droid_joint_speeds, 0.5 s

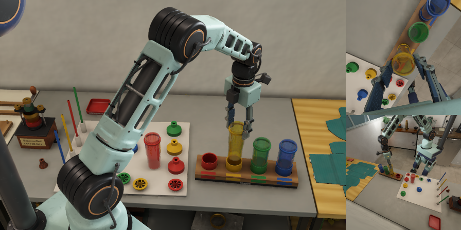R joints 9 39 10 88 -7 53 13, 584 -22 213, 0 0 -100, -18 -98 0, 57. Torso joints 424. Base. Camera -258 -501 1058, 57 52 -64, 65 -76 -3

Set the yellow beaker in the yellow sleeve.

[-0.02, 0.19, -0.04, 0.05, -0.02, -0.24, 0.02, 0.63, 0.000, 0.000, 0.000, 0.000]
